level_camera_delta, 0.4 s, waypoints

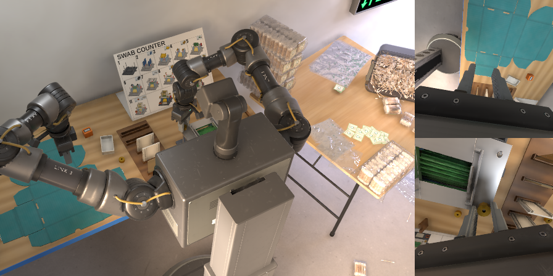R -17 1427 1246, 0 100 0, -54 0 -84, 26. L -394 1245 940, 0 100 0, -46 0 89, 32. Base. Camera 1557, 4 77 64, 100 -5 0

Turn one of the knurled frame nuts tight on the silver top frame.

R500493500500412500511 L500500500 B500500500
